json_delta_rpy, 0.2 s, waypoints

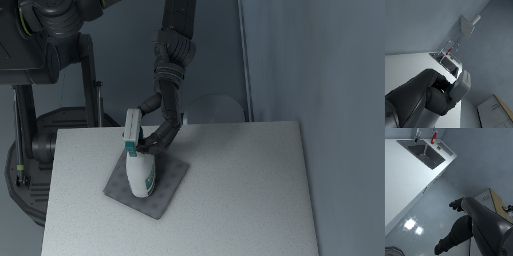R 368 9 355, 0 0 -100, 100 0 0, 96, tips 15 -12 123, 21 106 124, 4 106 125, -13 107 122, -28 104 102. L 372 415 221, 63 -75 -20, -77 -64 -3, 19, tips 15 -27 124, 20 -60 125, 4 -62 125, -12 -65 121, -28 -59 109. Camera 785 542 1031, -47 -1 -88, 2 100 -3

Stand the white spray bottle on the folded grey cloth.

{"right": {"position": {"x": -0.1, "y": -0.3, "z": 0.1}, "rotation": {"roll": 0.1, "pitch": 0.0, "yaw": 0.0}}, "left": {"position": {"x": -0.3, "y": 0.1, "z": 1.1}, "rotation": {"roll": -0.1, "pitch": 0.0, "yaw": 0.0}, "grip": 0.05, "thumb": {"thumb_x": -0.5, "thumb_y": -4.0, "thumb_z": -1.0}, "index": {"index_x": -0.6, "index_y": 2.0, "index_z": -0.5}, "middle": {"middle_x": 0.1, "middle_y": 1.0, "middle_z": -0.5}}}
